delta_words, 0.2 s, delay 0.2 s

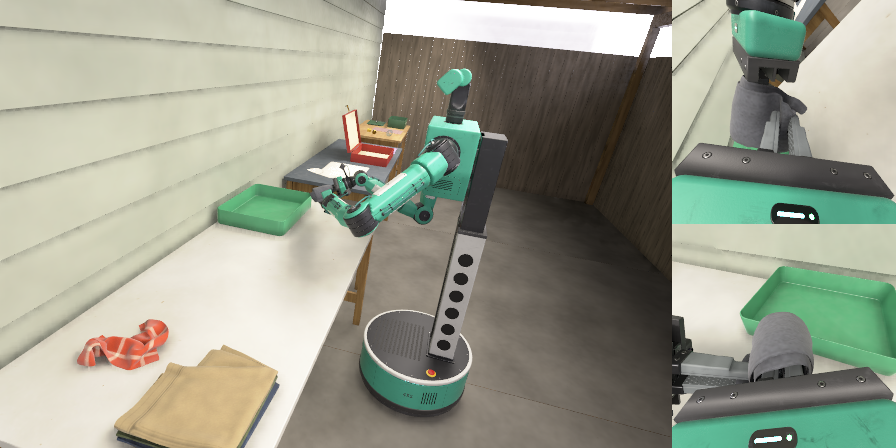R -8 652 1863, -90 43 -7, -16 -17 97, 4. L 26 674 1818, -9 29 95, 44 87 -22, 12. Base. Camera 845, 4 40 92, 100 -10 0

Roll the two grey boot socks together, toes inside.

R right 0 tipaway 0 close 1 L right 1 open 14
